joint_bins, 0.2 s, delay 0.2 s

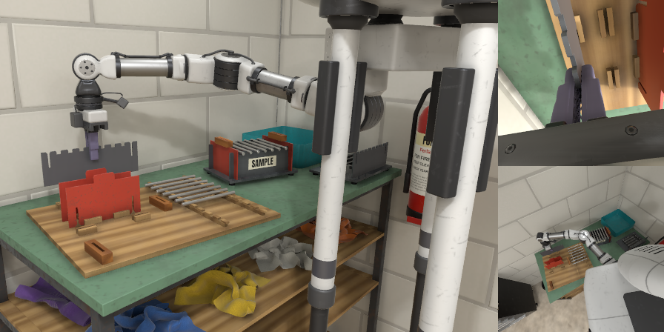R joints -23 101 -96 61 103 -90 -19, 633 522 140, 1 0 -100, -98 -21 -1, 4. Torso joints 687. Base. Camera -523 687 413, 85 -46 -26, -47 -88 2

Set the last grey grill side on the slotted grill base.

158 136 137 159 135 125 128 0 128 128 128 128
